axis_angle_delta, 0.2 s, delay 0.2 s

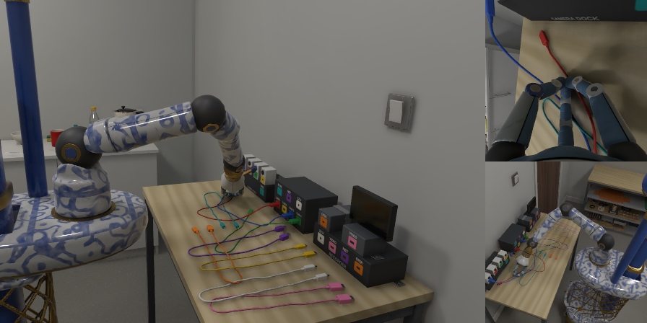R 593 269 16, 25 66 -71, -24 -67 -70, 0, tips 0 -8 148, 6 2 147, -7 3 148. Base. Camera 59 -1050 547, 38 88 -27, 92 -39 4

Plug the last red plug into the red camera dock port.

position: -0.7 -1.4 -0.7; rotation: -0.38 0.43 -0.82 0.2; thumb: 0.0 0.8 -0.3; index: -0.9 -0.4 -0.4; middle: 0.9 -0.5 -0.5
base: 0.0 0.0 0.1
